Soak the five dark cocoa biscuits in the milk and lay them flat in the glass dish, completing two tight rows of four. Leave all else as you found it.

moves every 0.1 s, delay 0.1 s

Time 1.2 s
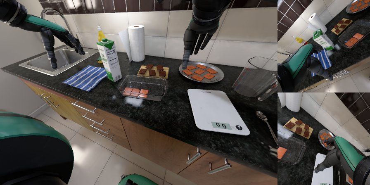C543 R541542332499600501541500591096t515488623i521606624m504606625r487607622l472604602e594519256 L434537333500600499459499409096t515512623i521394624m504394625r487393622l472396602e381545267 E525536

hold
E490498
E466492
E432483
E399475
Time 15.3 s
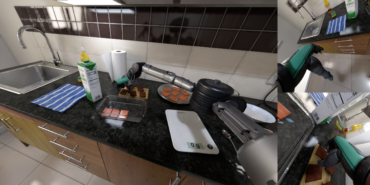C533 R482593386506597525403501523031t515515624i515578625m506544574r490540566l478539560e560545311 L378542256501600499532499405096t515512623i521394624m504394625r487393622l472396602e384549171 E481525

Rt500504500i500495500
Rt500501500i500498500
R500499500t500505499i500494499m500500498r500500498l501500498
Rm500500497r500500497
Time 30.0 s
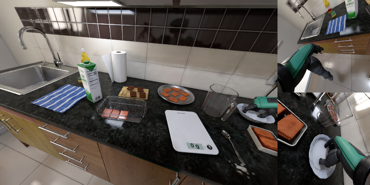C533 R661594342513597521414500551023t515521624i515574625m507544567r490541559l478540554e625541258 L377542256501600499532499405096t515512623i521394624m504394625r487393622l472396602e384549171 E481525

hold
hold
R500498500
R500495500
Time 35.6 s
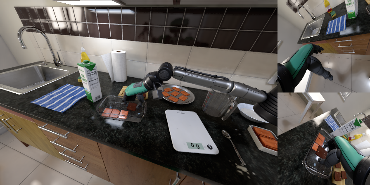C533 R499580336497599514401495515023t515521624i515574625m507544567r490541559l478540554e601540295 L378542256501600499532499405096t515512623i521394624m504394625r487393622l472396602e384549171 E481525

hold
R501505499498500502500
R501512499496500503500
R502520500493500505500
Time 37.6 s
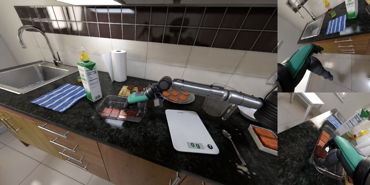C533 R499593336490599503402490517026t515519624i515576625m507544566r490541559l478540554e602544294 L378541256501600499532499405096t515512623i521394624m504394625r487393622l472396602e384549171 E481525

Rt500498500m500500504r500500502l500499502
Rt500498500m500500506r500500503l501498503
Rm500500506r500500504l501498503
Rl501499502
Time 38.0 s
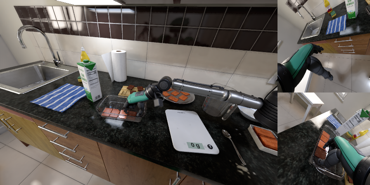C533 R499593336490599503402490517029t515517624i515578625m507544570r490541561l478539555e602544294 L378541256501600499532499405096t515512623i521394624m504394625r487393622l472396602e384549171 E481525

Rm500500502r500500502l500500502
Rr500500502
R498500500
R496500500l501501501
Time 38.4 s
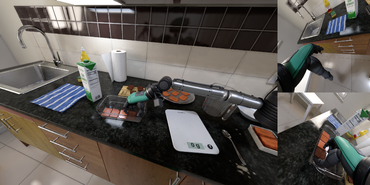C533 R499593336490599503402490517029t515516624i515578625m507544574r490541564l478538558e602544294 L378541256501600499532499405096t515512623i521394624m504394625r487393622l472396602e384549171 E481525

R495500501r500499501
R495499501
Rl500500501
hold
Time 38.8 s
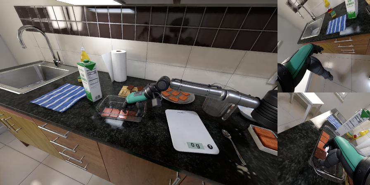C533 R497593336490599503402490517029t515516624i515578625m507544574r490540566l479539559e600544295 L378541256501600499532499405096t515512623i521394624m504394625r487393622l472396602e384549171 E481525

R500500500
hold
R500499500
R500493500
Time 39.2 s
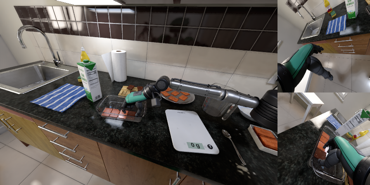C533 R497593336490599503402490517029t515516624i515578625m507544574r490540566l479539560e600544295 L378541256501600499532499405096t515512623i521394624m504394625r487393622l472396602e384549171 E481525

R500485500500500498500t500498500i500502500
R500473500499499496500
R499466503499499496500t500498500
R500471520501497497500e486488510
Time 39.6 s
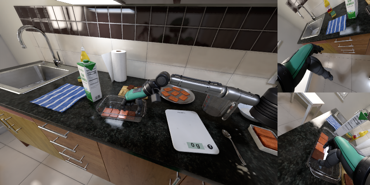C533 R497585336493600502402493516032t515515624i515579625m507544574r490540566l479539560e599541296 L378541256501600499532499405096t515512623i521394624m504394625r487393622l472396602e384549171 E481525

R500482538503493497500
R501493550505491498500
R501502554507491498500
R501508555509491498500
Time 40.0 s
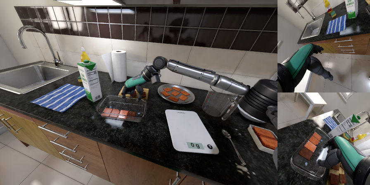C533 R497578349496600505400496508032t515514624i515579625m507544574r490540566l479539560e592540301 L378541256501600500532499405096t515512623i521394624m504394625r487393622l472396602e384549171 E481525

R501510554511490498500e469503514
R501512550512491498500
R501511546511493498500
R501509534508495499500
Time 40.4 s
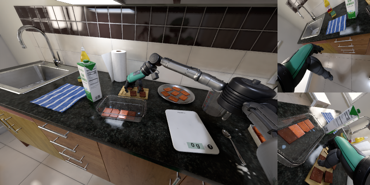C533 R497583374497598519400499492032t515514624i515579625m507544574r490540566l479539560e576542308 L378541256501600499532499405096t515512623i521394624m504394625r487393622l472396602e384549171 E481525

R501506522505497499500
R501503511
hold
R500500500
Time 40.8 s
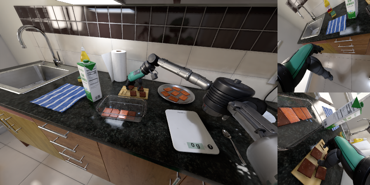C533 R498585382497597524401500488032t515514624i515579625m507544574r490540566l479539560e571543309 L378541256501600499532499405096t515512623i521394624m504394625r487393622l472396602e384549171 E481525

hold
hold
hold
hold
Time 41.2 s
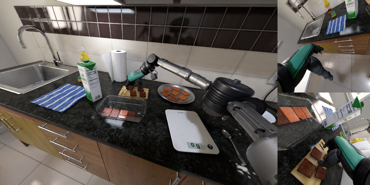C533 R498585382497597525401500488032t515514624i515579625m507544574r490540566l479539560e571543309 L378541256501600499532499405096t515512623i521394624m504394625r487393622l472396602e384549171 E481525

R500504500
R500509500
R500513500
R500514500
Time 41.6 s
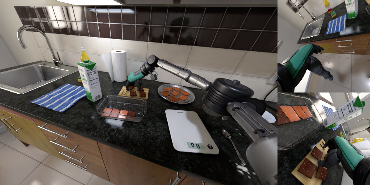C533 R498587382497597525401500488032t515514624i515579625m507544574r490540566l479539560e571544309 L378541256501600499532499405096t515512623i521394624m504394625r487393622l472396602e384549171 E481525

R500513500
R500510500
hold
R500502499
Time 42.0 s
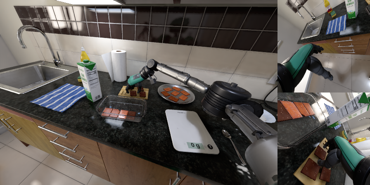C533 R498592382497597525401500488032t515514624i515579625m507544574r490540566l479539560e571546309 L378541256501600499532499405096t515512623i521394624m504394625r487393622l472396602e384549171 E481525

hold
Rt500505500i500495500
hold
Rt500505500i500495500
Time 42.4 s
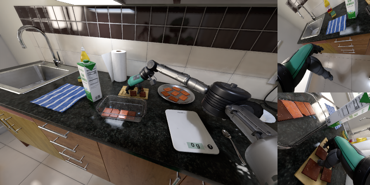C533 R497593382497597525401500488029t515516624i515577625m507544574r490540566l479539560e571546309 L378541256501600499532499405096t515512623i521394624m504394625r487393622l472396602e384549171 E481525

Rt500501500i500499500
Rt500504500i500495500m500500499r500500499l500500499
Rt500505499i500494499m500500497r500500497l501500497
Rt500506499i501494499
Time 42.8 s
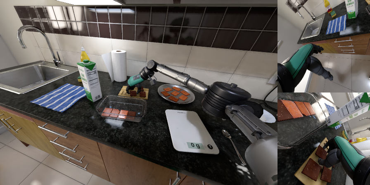C533 R497593382497597525401500488025t515519624i515574625m507544573r490540565l478539559e571546309 L378541256501600499532499405096t515512623i521394624m504394625r487393622l472396602e384549171 E481525

Rt500506499i501494499m500500497r500500497
Rm500500497r500500497l500500498
Rm500500497l500500498
R500498500m500500497r500501498l500501498
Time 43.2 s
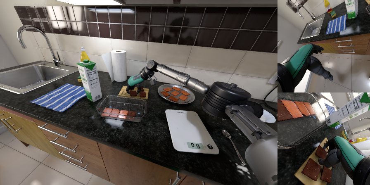C533 R497593382497597525401500488024t515520624i515573625m507544569r490540562l479539556e571546309 L378541256501600499532499405096t515512623i521394624m504394625r487393622l472396602e384549171 E481525

R500495500
R500491500
R500487500t501506499r500501499l500501499
R500486500e500491500
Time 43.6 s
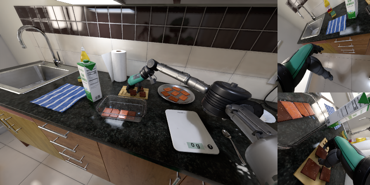C533 R497590382497597525401500488024t515520624i515573625m507544567r490541560l479540554e571545309 L378541256501600499532499405096t515512623i521394624m504394625r487393622l472396602e384549171 E481525

R500488499
R501492500
R501496500
R500498500
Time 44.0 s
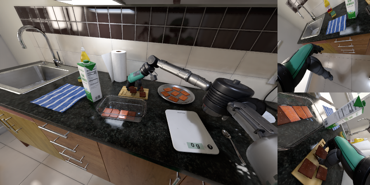C533 R498586382497597525401500488024t515520624i515573625m507544567r490541559l478541554e571543309 L378542256501600499532499405096t515512623i521394624m504394625r487393622l472396602e384549171 E481525

hold
hold
R504494497
R510489492500501500500
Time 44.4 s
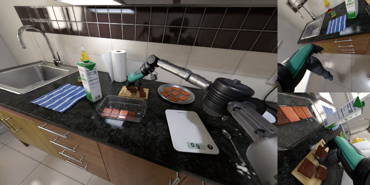C533 R498586382497597525401500488024t515520624i515573625m507544567r490541559l478541554e572543309 L378542256501600499532499405096t515512623i521394624m504394625r487393622l472396602e384549171 E481525

R522485483500502501500
R534485473500503501500
R542487467500503500500
R545490464499503500500e552494472
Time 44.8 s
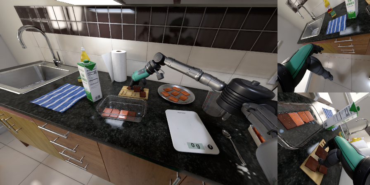C533 R508580374497597526400500491024t515520624i515573625m507544567r490541559l478541554e589541302 L378542256501600499532499405096t515512623i521394624m504394625r487393622l472396602e385549171 E481525

R545492463499503500500
R545493462499504500500
R545493462499504500500
R545494463499504499500
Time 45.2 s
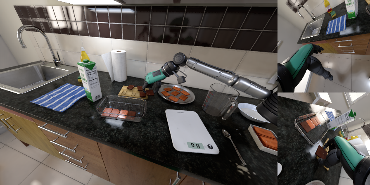C533 R527576359499597526400499497024t515520624i515573625m507544567r490541559l478541554e609540287 L378541256501600499532499405096t515512623i521394624m504394625r487393622l472396602e384549171 E481525

R545494463499503499500
R545495463499503500500
R546495463499504500500
R547495463499504500500
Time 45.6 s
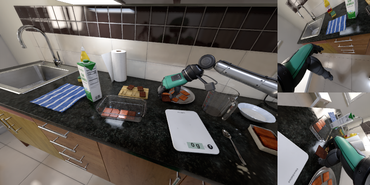C533 R543574346500597526400500501024t515520624i515573625m507544567r490541559l478541554e619539273 L378541256501600499532499405096t515512623i521394624m504394625r487393622l472396602e384549171 E481525

R547495464499504499500
R547495466499504499500e513500445
R548495467499504500500e508502445
R550495468499505500500e503504448
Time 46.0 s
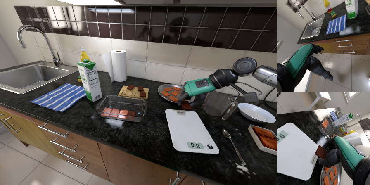C533 R564572329502597526400500508024t515520624i515573625m507544567r490541559l478541554e628538243 L378541256501600499532499405096t515512623i521394624m504394625r487393622l472396602e384549171 E481525

R551496470499505499500
R552496472499505499500
R553496476499506500500
R555497480499506500500
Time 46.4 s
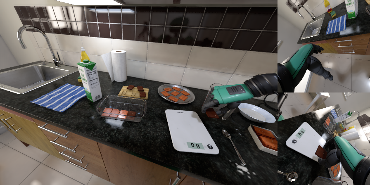C533 R585570317504597525401500515024t515520624i515573625m507544567r490541559l478541554e627540224 L378541256501600499532499405096t515512623i521394624m504394625r487393622l472396602e384549171 E481525

R557499485499507500500
R559500491499507499500
R559501498500508499500
R558503505500508499500e501502503
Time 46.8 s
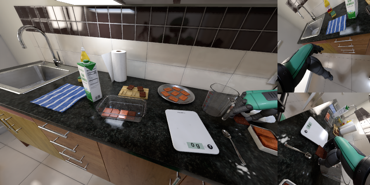C533 R609569311506597525403499525024t515520624i515573625m507544567r490541559l478541554e625541216 L378541256501600500532499405096t515512623i521394624m504394625r487393622l472396602e384549171 E481525

R556506513499509499500e504501514
R554508520499509499500
R552510527500508499500
R549510531500508499500
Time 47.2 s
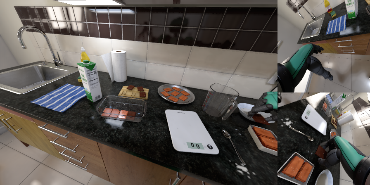C533 R632572317509597523407500537024t515520624i515573625m507544567r490541559l478541554e627541225 L378542256501600500532499405096t515512623i521394624m504394625r487393622l472396602e384549171 E481525

R547511535500508499500
R544513537500508499500
R541514538501508499500
R536513537501507499500
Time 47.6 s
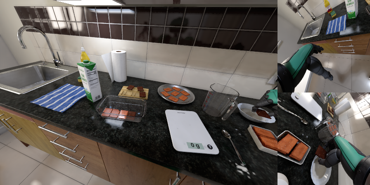C533 R651577331511597522412499547024t515520624i515573625m507544567r490541559l478541554e628540244 L378542256501600500532499405096t515512623i521394624m504394625r487393622l472396602e384549171 E481525

R526510529500505499500
R516506519500504499500
R508502509
R503500503
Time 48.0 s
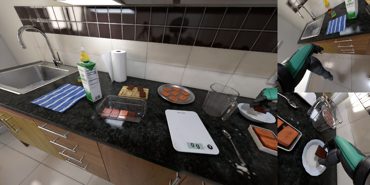C533 R660581340512597521415499553024t515520624i515573625m507544567r490541559l478541554e626539257 L378542256501600499532499405096t515512623i521394624m504394625r487393622l472396602e384549171 E481525

hold
R500500501500500499500
hold
hold
